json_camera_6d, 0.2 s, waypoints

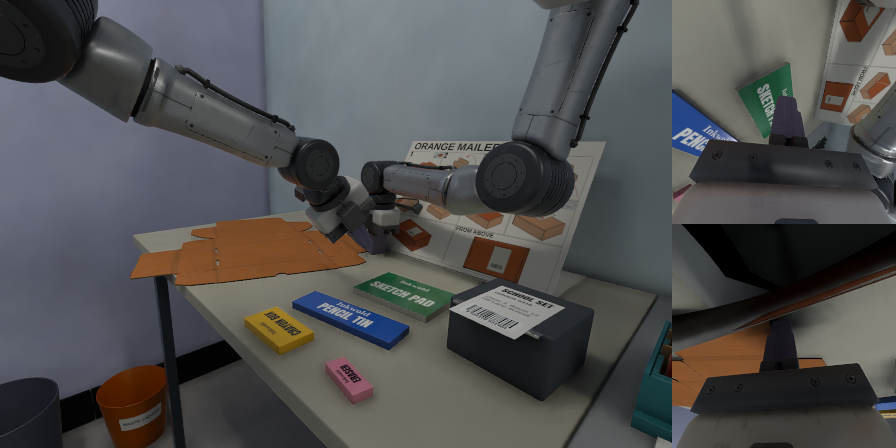R 98 59 826, -3 96 29, 43 27 -86, 0. L 45 25 599, 50 67 55, 74 -66 13, 0. Base. Camera 260, 1 -97 -23
{"right": {"position": [0.098, 0.059, 0.826], "rotation": [0.901, -0.095, 0.424, 0.433, 0.273, -0.859], "gripper": 0.000}, "left": {"position": [0.045, 0.025, 0.599], "rotation": [-0.455, -0.341, 0.822, 0.736, -0.663, 0.133], "gripper": 0.000}, "base": [0.000, 0.000, 0.000]}

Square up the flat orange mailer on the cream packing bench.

{"right": {"position": [0.099, 0.060, 0.829], "rotation": [0.902, -0.101, 0.420, 0.431, 0.279, -0.858], "gripper": 0.000}, "left": {"position": [0.040, 0.024, 0.597], "rotation": [-0.447, -0.334, 0.830, 0.750, -0.645, 0.145], "gripper": 0.000}, "base": [0.000, 0.000, -0.001]}
